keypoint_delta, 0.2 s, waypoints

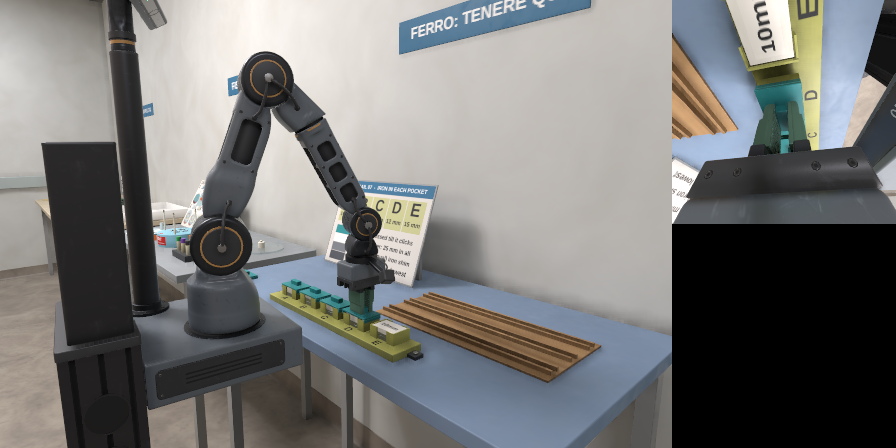R 50 340 916, -1 100 1, -79 0 -61, 13. Base. Camera 395, 0 17 99, 100 2 0

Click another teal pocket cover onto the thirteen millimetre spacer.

R498508501498500494509500502 B500500500
